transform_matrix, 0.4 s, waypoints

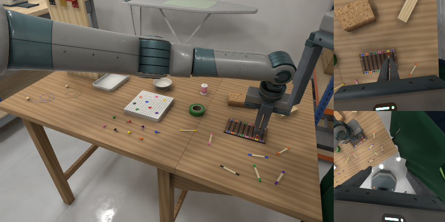R 655 -26 300, 0 0 -100, 0 -100 0, 128. L 804 213 20, 12 10 -99, 65 -76 0, 5. Camera 272 -188 557, 33 72 -61, 91 -42 -1
right matrix: 1.000 -0.001 -0.001 0.655 -0.001 -1.000 -0.002 -0.026 -0.001 0.002 -1.000 0.300; gripper: 0.128
left matrix: 0.750 0.649 0.124 0.804 0.642 -0.760 0.100 0.213 0.160 0.004 -0.987 0.020; gripper: 0.005

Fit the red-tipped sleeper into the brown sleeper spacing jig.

right matrix: 1.000 -0.001 -0.001 0.656 -0.001 -1.000 -0.001 -0.026 -0.001 0.001 -1.000 0.300
left matrix: 0.750 0.650 0.117 0.804 0.643 -0.760 0.099 0.212 0.153 0.001 -0.988 0.018; gripper: 0.000
